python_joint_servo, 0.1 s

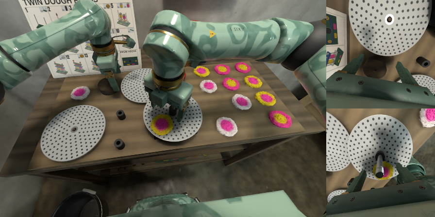R joints 104 22 -84 118 -128 117 98, 415 -45 102, 0 0 -100, -66 -75 0, 84. L joints 97 23 -78 78 121 -119 4, 608 129 70, 0 0 -100, -100 -1 0, 92. Torso joints 191. Base. Head -7 56. Camera 205 -8 430, 55 -7 -83, -12 -99 0
right.servo_j([1.819, 0.389, -1.469, 2.061, -2.227, 2.042, 1.712])
right.gripper.move(0.084)
left.servo_j([1.699, 0.410, -1.366, 1.354, 2.112, -2.077, 0.063])
left.gripper.move(0.092)
torso.move(0.191)
base.move(0.000, 0.000, 0.000)
head.move(-0.121, 0.981)

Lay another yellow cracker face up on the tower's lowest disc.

right.servo_j([1.873, 0.489, -1.498, 1.968, -2.175, 2.011, 1.452])
